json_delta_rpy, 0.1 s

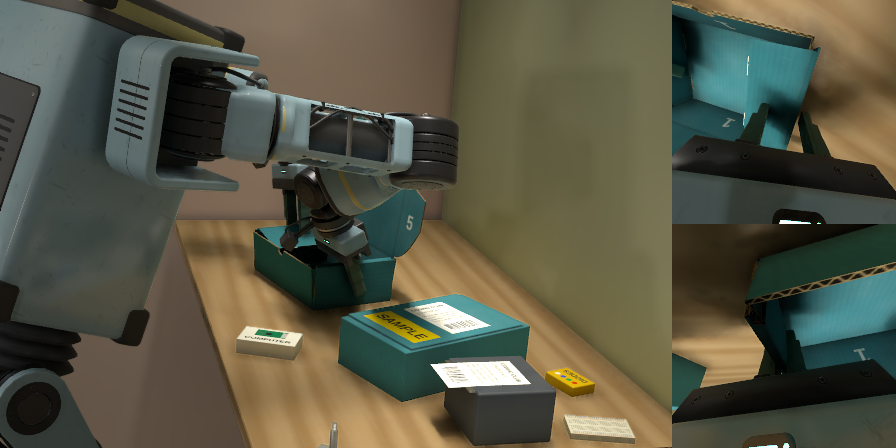R 494 -80 834, 39 -7 -92, 18 98 0, 8. L 535 140 880, -3 -21 -98, 18 96 -21, 43. Base. Camera -707 -1408 1444, 63 73 -27, 77 -64 7

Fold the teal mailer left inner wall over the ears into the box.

{"right": {"grip": 0.00}}
